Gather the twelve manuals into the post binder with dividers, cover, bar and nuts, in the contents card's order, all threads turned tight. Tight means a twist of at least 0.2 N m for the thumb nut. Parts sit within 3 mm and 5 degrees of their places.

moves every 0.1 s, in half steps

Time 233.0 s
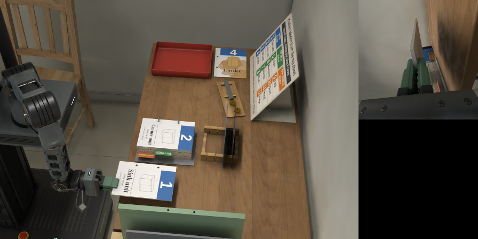C546 R445841505599501489499600500004e394756514

R537458593499498497500
R539482606
R538492608501498498500
R537498609501498498500
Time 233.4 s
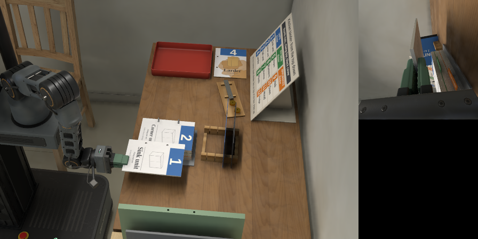C546 R454835527599501489499600500004e408750529

R535498608
R535498608
R531500603
R525506587
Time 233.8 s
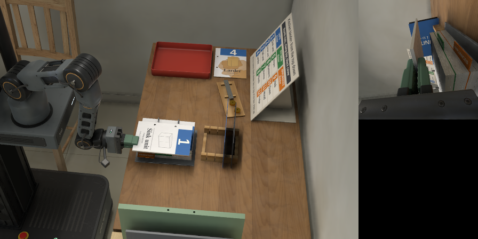C546 R461835549599500490500600500004e422751550

R514512566501496498500
R507512545
R503510528
R502504516
